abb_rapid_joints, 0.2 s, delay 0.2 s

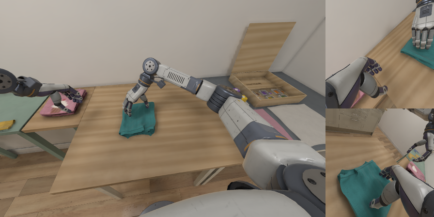R joints 73 25 -66 78 103 -82 -56, 551 -32 63, -3 1 -100, -26 96 2, 85, tips 15 -3 125, 21 97 126, 4 98 125, -13 98 122, -28 98 106. L joints 97 59 -93 95 98 -55 8, 600 239 132, -7 -14 -99, -87 50 -1, 48, tips 15 -15 124, 21 -78 125, 4 -78 125, -13 -79 122, -27 -81 109. Torso joints 581. Base. Head -18 46. Camera 127 -25 494, 66 -22 -72, -31 -95 0
T_ROB_R: MoveAbsJ [72.5,25.1,-66.0,78.5,103.1,-81.6,-55.7], vmax, fine, tool0;
T_ROB_R: g_MoveTo 84.9;
T_ROB_R: Set_thumb [14.8,-2.5,125.0];
T_ROB_R: Set_index [21.3,96.7,125.7];
T_ROB_R: Set_middle [3.9,98.1,125.2];
T_ROB_R: Set_ring [-12.6,98.2,121.5];
T_ROB_R: Set_little [-27.7,97.8,105.7];
T_ROB_L: MoveAbsJ [97.4,58.6,-93.3,95.1,98.1,-54.6,8.4], vmax, fine, tool0;
T_ROB_L: g_MoveTo 48.0;
T_ROB_L: Set_thumb [15.0,-15.2,124.2];
T_ROB_L: Set_index [21.3,-78.2,125.2];
T_ROB_L: Set_middle [3.9,-78.3,125.4];
T_ROB_L: Set_ring [-12.9,-78.6,121.6];
T_ROB_L: Set_little [-27.4,-80.6,109.5];
Set_torso [581.0];
Set_base [0.0,0.0,0.0];
Set_head [-18.0,46.0];

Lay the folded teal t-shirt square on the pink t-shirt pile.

T_ROB_R: MoveAbsJ [73.8,27.5,-66.8,80.5,102.8,-78.4,-46.9], vmax, fine, tool0;
T_ROB_R: g_MoveTo 80.4;
T_ROB_R: Set_thumb [14.9,-0.4,125.2];
T_ROB_R: Set_index [21.3,94.0,125.8];
T_ROB_R: Set_middle [4.0,95.9,125.3];
T_ROB_R: Set_ring [-12.6,95.0,121.5];
T_ROB_R: Set_little [-27.4,95.7,106.3];
T_ROB_L: MoveAbsJ [97.3,56.7,-93.5,94.8,97.2,-54.6,10.3], vmax, fine, tool0;
T_ROB_L: g_MoveTo 48.2;
T_ROB_L: Set_thumb [15.1,-15.0,124.2];
T_ROB_L: Set_index [21.2,-77.7,125.3];
T_ROB_L: Set_middle [3.9,-77.5,125.4];
T_ROB_L: Set_ring [-12.9,-78.0,121.7];
T_ROB_L: Set_little [-27.4,-80.0,109.4];
Set_base [0.0,0.1,0.0];
Set_head [-17.9,46.0];
